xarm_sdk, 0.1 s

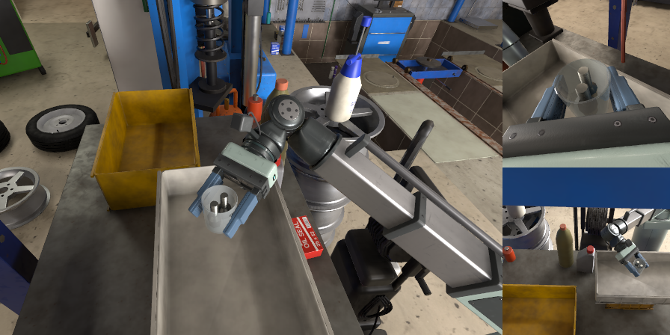R 773 -306 307, 66 66 -37, 72 -70 4, 57. Camera 788 -35 679, -18 -70 -69, -98 20 5
arm.set_servo_cartesian([773.1, -306.3, 307.4, 174.6, -68.1, 50.7])
arm.set_gripper_position(514)

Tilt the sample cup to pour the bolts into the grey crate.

arm.set_servo_cartesian([774.6, -306.9, 300.9, 167.1, -62.8, 61.4])
arm.set_gripper_position(452)
